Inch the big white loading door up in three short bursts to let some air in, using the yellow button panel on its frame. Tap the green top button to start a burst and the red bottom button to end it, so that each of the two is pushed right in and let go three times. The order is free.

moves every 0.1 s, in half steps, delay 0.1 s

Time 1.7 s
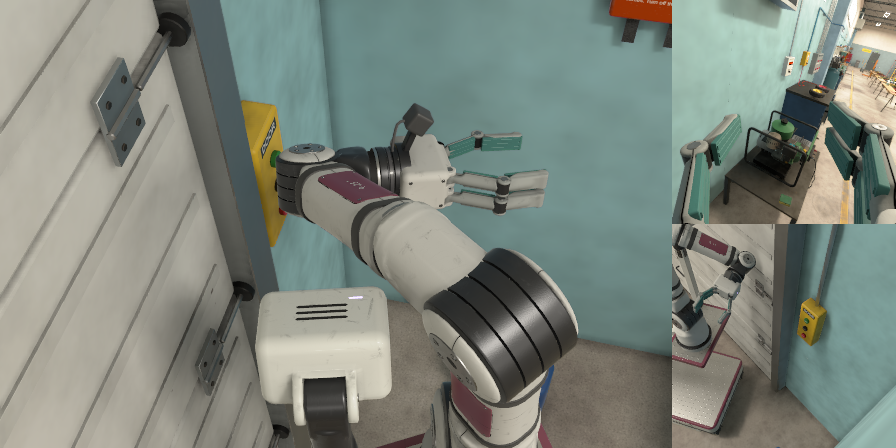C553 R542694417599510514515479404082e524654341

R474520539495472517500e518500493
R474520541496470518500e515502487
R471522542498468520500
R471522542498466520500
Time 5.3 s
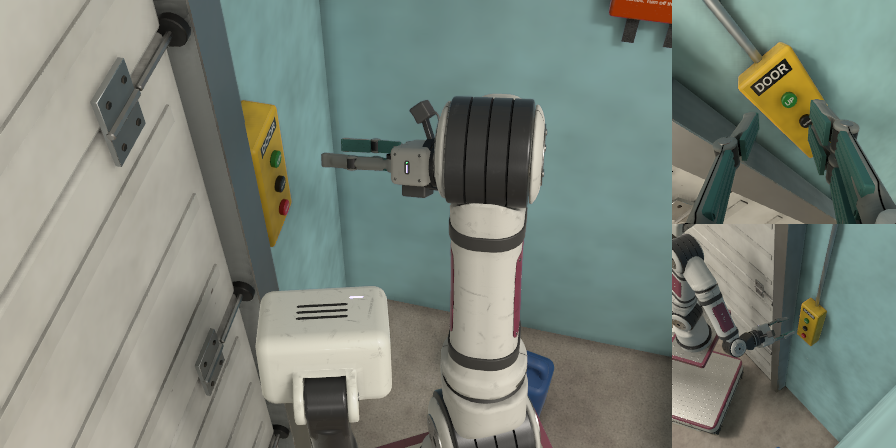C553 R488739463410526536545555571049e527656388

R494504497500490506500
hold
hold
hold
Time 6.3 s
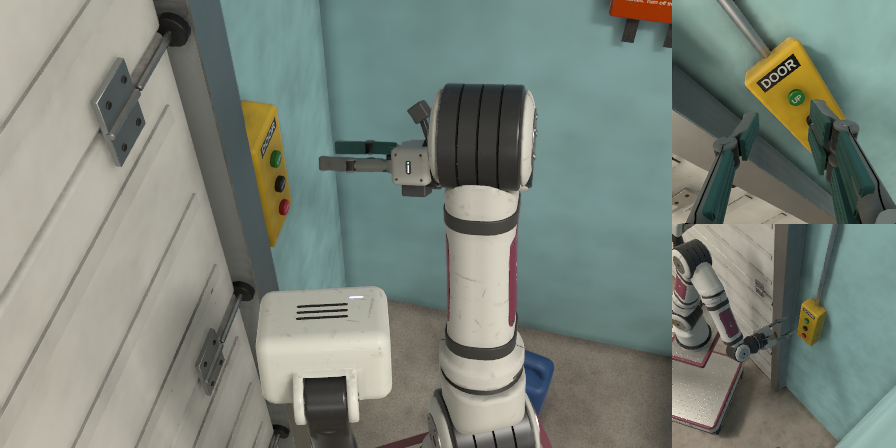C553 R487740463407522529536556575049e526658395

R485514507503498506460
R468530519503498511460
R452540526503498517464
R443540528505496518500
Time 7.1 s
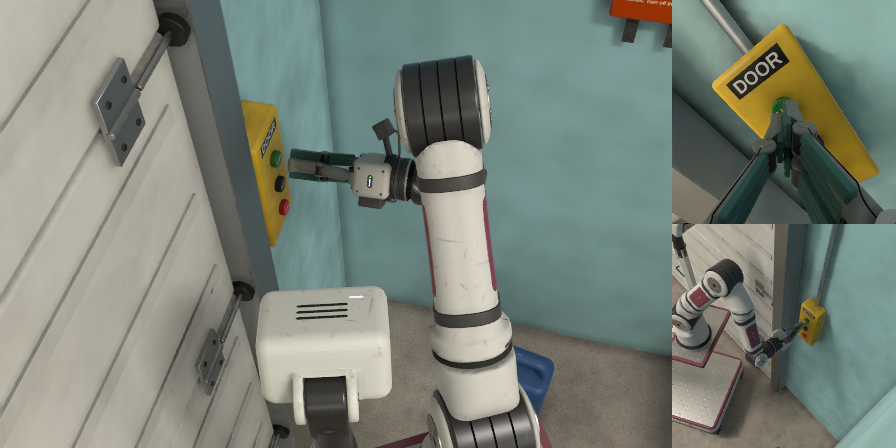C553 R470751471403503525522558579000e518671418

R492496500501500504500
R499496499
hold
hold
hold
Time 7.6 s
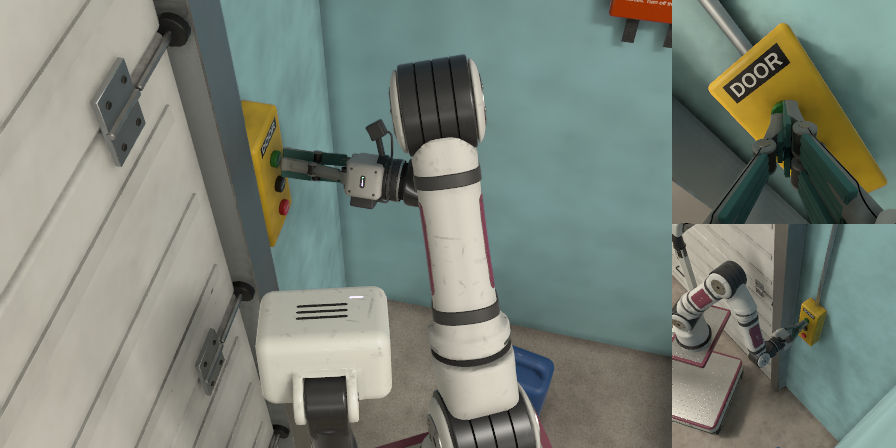C553 R468751472403500525520558579000e517673420

R499496499
R494494500
R490494502
R489494500
R489496500
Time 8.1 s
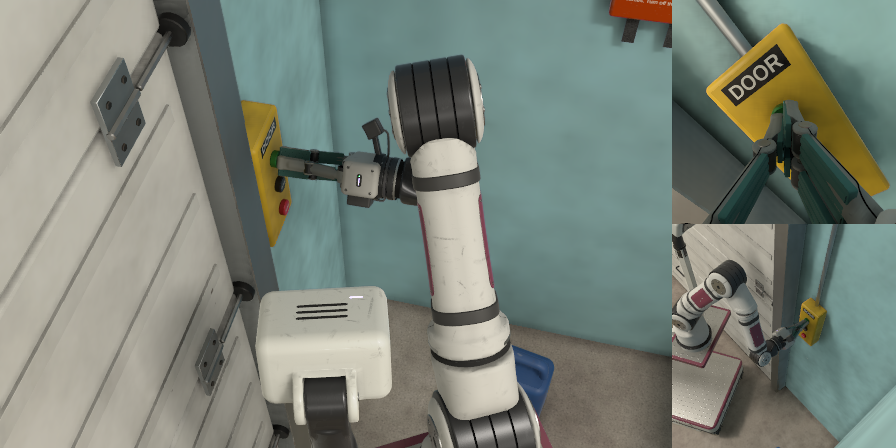C553 R466751472403500525520558579000e516673420

R489496500
R487496502
R484496502
R480496503
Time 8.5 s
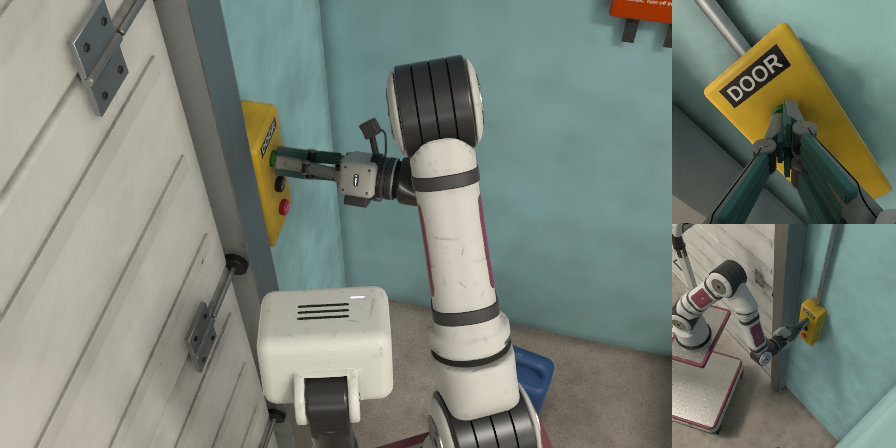C553 R466751473403500525520558579000e516673420

R475496503
R499498499500500500500
R499496499
hold
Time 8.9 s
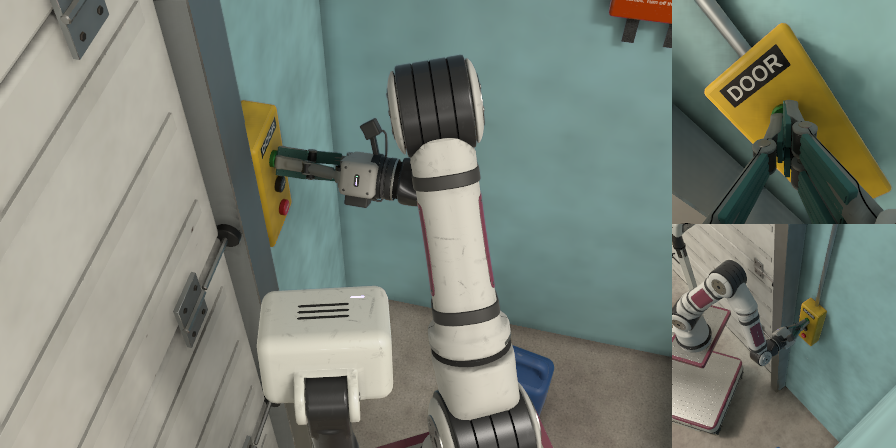C553 R466751473403500525520558579000e516673420

hold
hold
R497496497
hold
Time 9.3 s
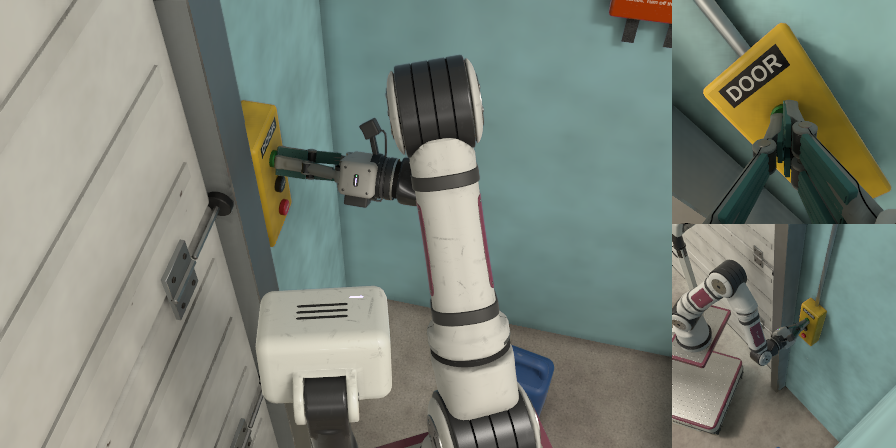C553 R466751473403500525521558579000e516673420

R511498494
R527504490
R532530490
R531560491
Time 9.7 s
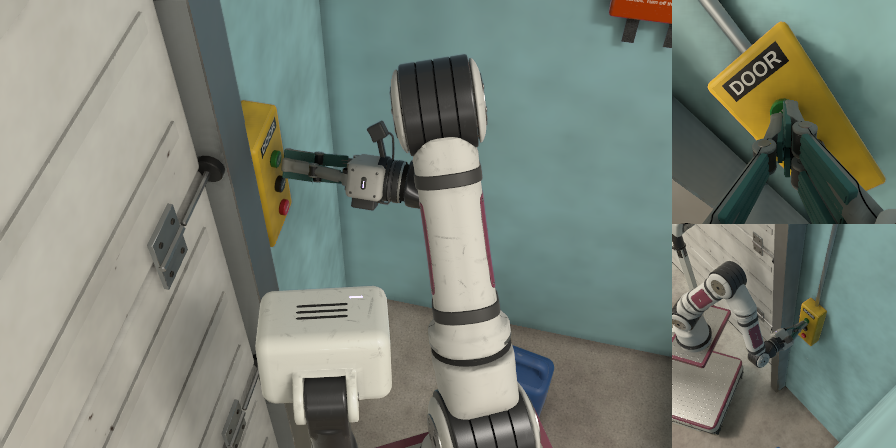C553 R469752471403500525521557579000e517673421

R518576493
R507578496
R496578499
R484574502
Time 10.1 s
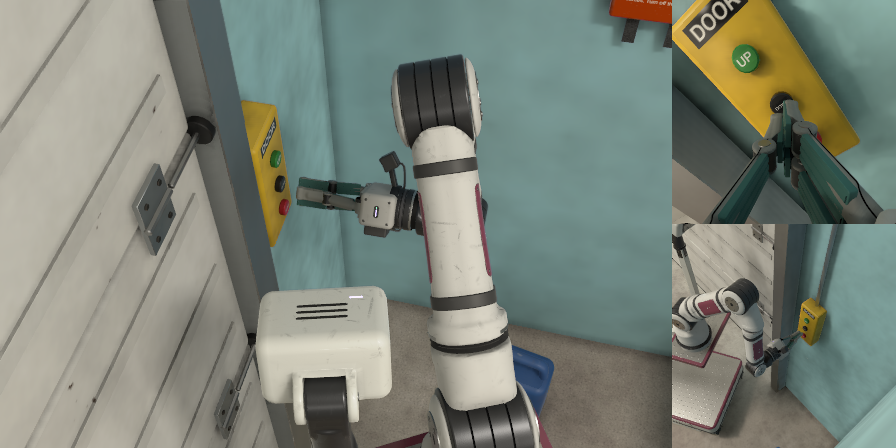C553 R472770471403500525521558579000e518684433

R477554503
R475530503
R476510502
R480500503
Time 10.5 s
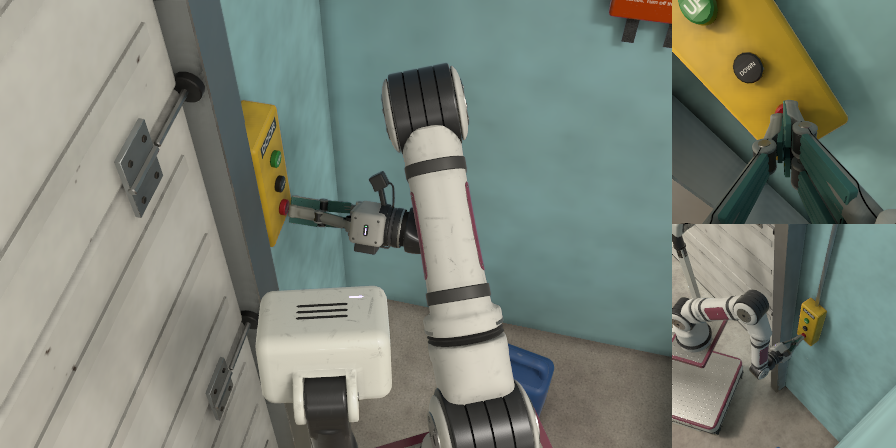C553 R467780472403500525520558579000e515695442

R486496503
R489496503
R490496502
hold
hold
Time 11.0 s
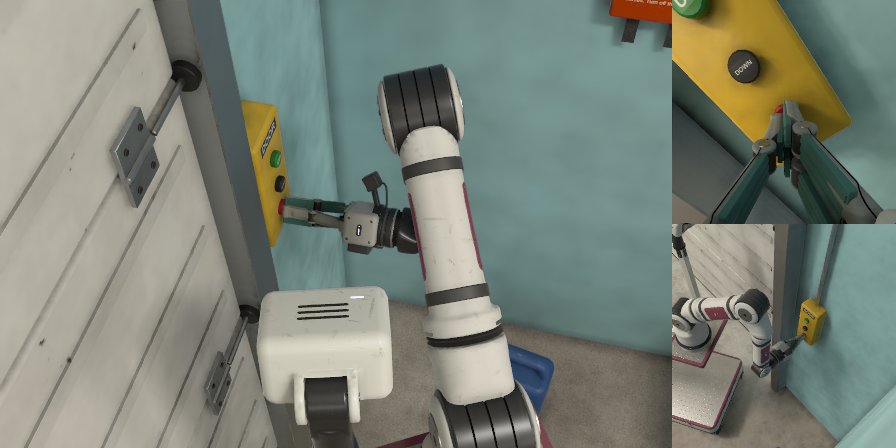C553 R465780472403500525521558579000e513696441

R511492497
R531484491e513492496
R537458491e514470480
R530430492
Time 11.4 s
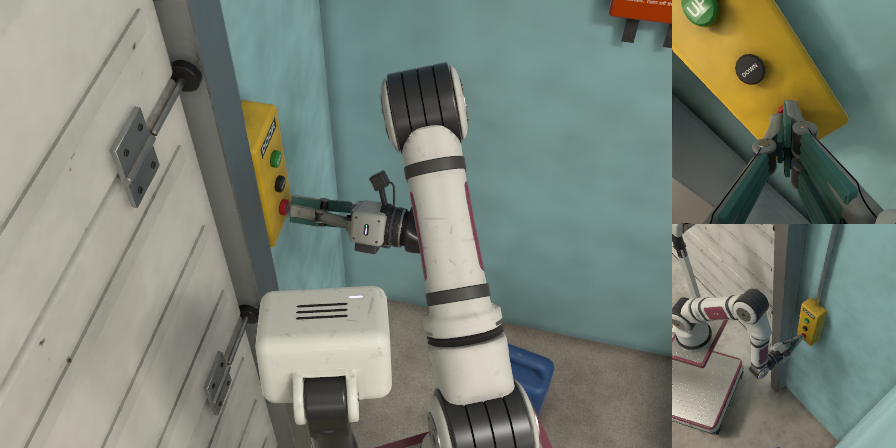C553 R469778471403500525521558579000e515695441

R517416494
R507416498
R493416502
R483420503
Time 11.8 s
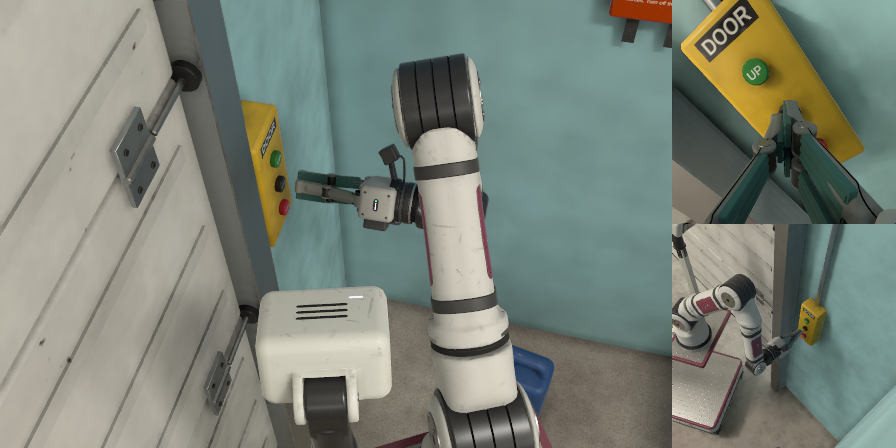C553 R472761471403500525521558579000e518681430

R477440503
R475466506
R476486505
R482492502
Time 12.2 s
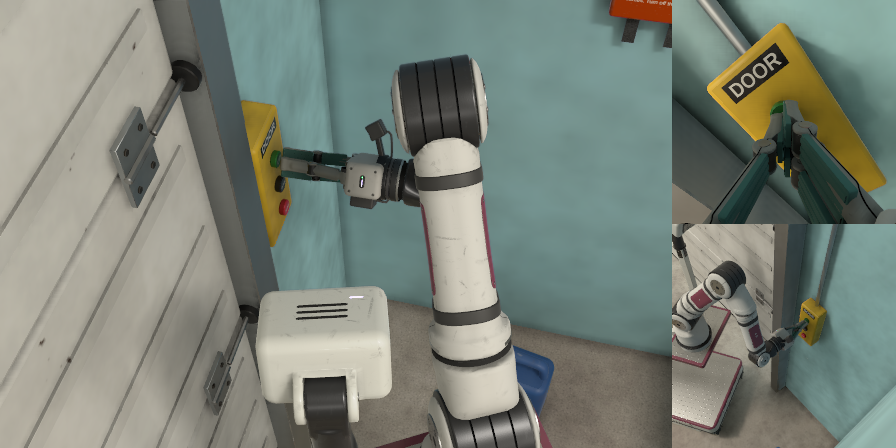C553 R468751472403500525521558579000e517673420

R487496502
hold
R510500496
R528508491
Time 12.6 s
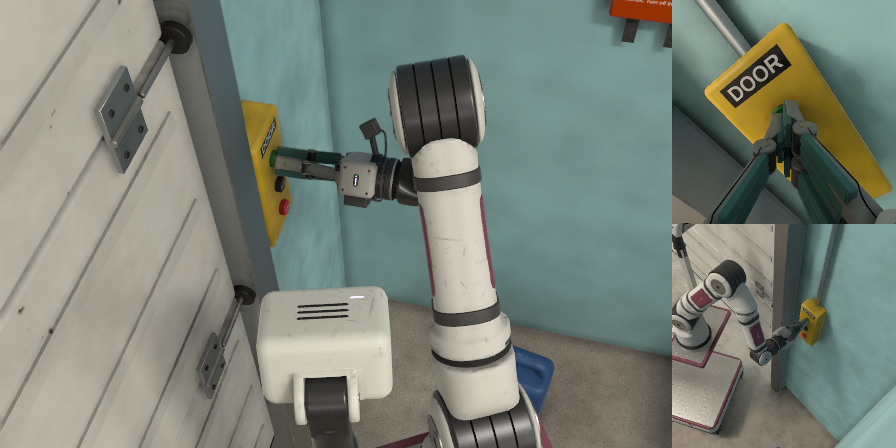C553 R466751472403500525521558579000e517672420

R535534489
R531560491
R518576493
R507580496e490568565
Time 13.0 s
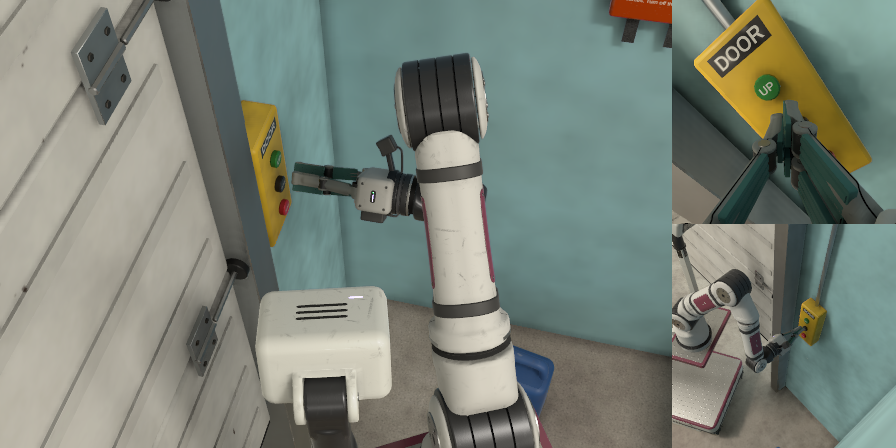C553 R472761471403500525521558579000e518677426

R493578499e481570560
R484574502
R477552503
R475528503
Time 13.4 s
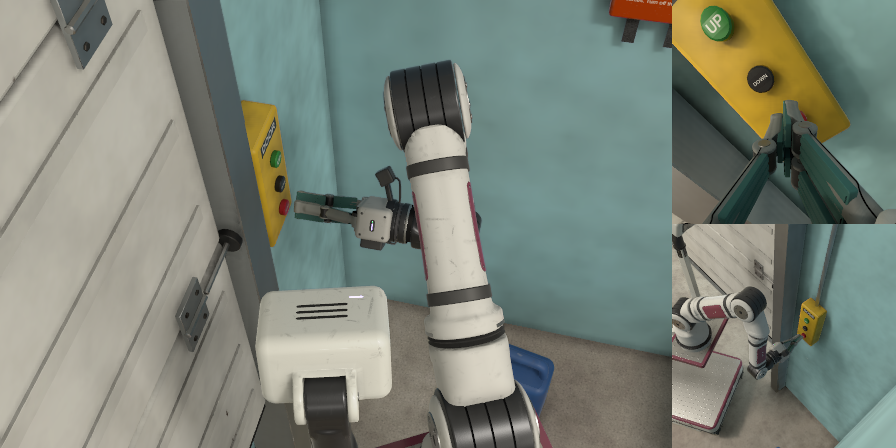C553 R470778471403500525520558579000e516692439

R476508502
R483500503
R487496504
hold
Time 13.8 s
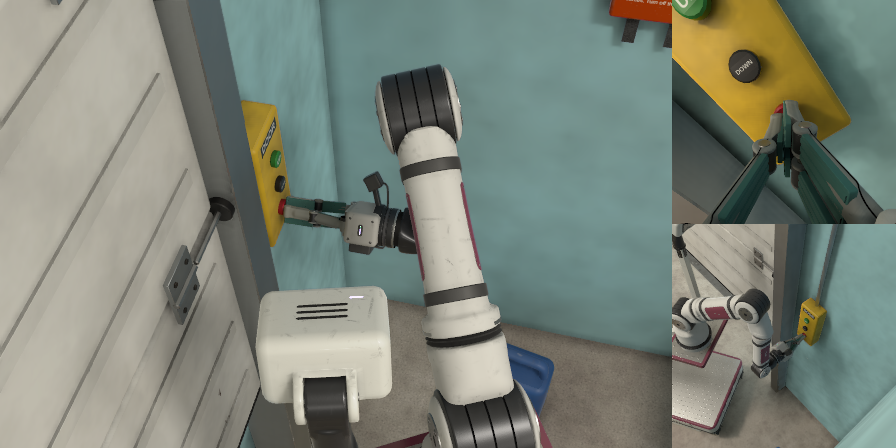C553 R466780472403500525520558579000e513696442

R510492496
R531484491
R537458491
R531430491
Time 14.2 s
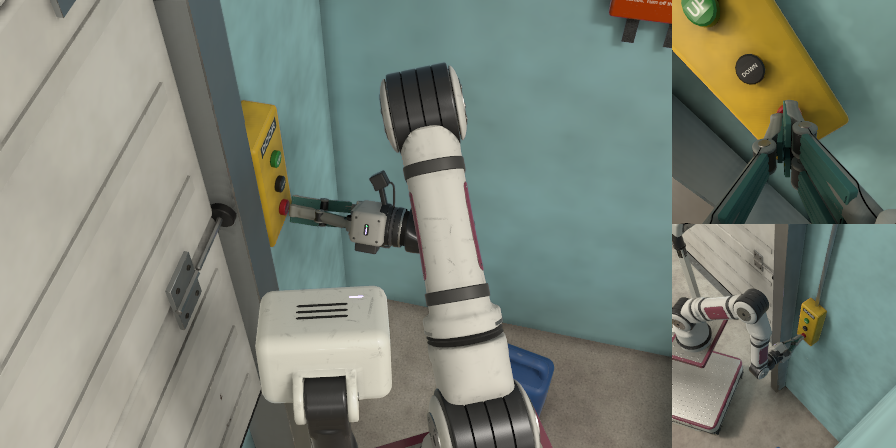C553 R469778472403500525521558579000e514695441

R517416494
R506414497
R493416502
R483420503
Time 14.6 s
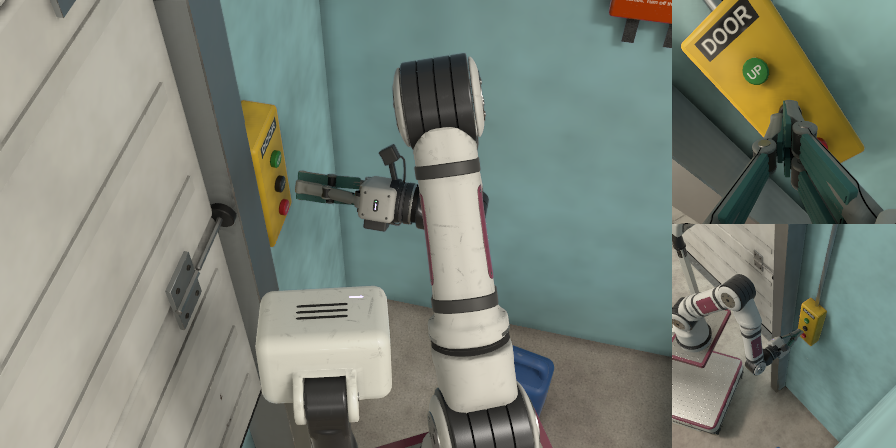C553 R472761471403500525521558579000e518681430

R476442505
R475464506
R477484506
R482494502
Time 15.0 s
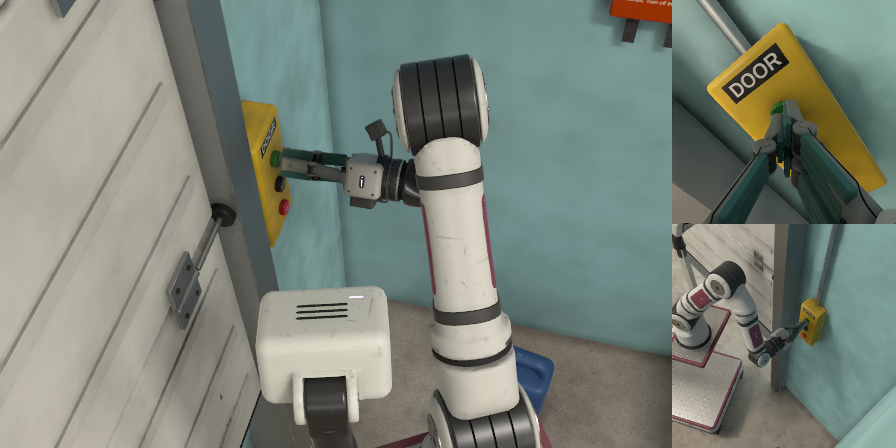C553 R467751472403500525521558579000e518673420

R487498502
R492498500
R510500496
R528508491
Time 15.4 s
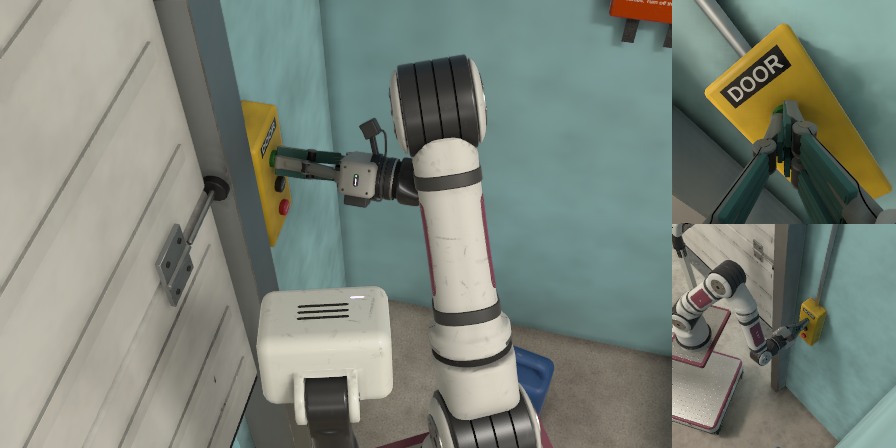C553 R466751472403500525520558579000e517672420

R535534489e503526531
R532562490
R518576493
R507578496
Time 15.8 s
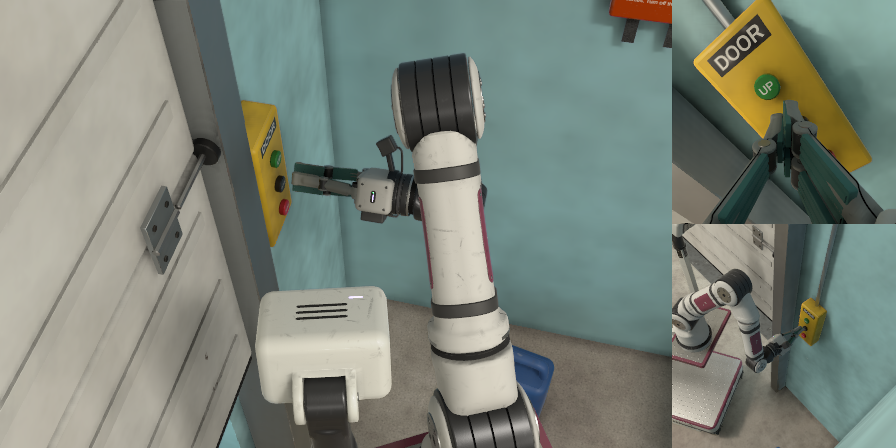C553 R472761471403500525521558579000e518678426

R493580499
R484574502
R477552503
R473528505
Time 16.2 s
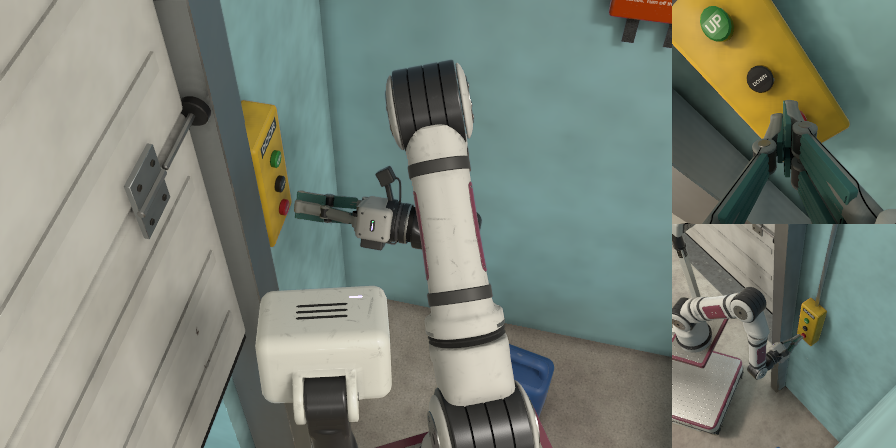C553 R470778471403500525520558579000e516692439

R476508502
R482500502
R487496502
R489496503
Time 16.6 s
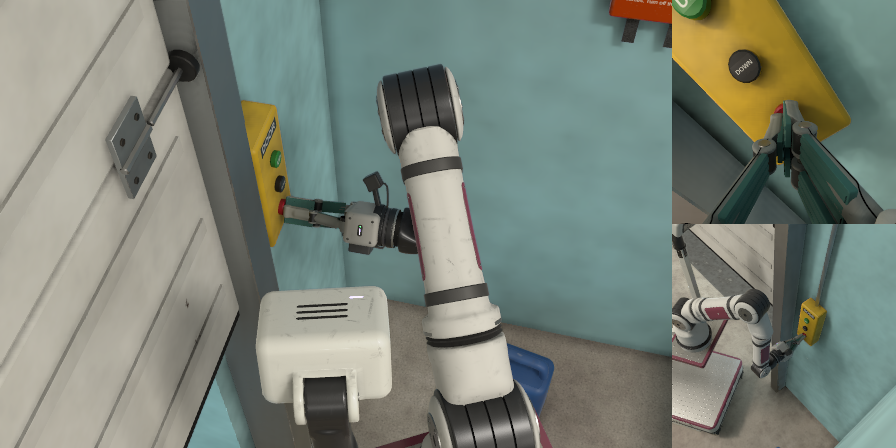C553 R466780472403500525520558579000e513696442

hold
hold
R513496496
R538496489500500500540
R570494482500500500540
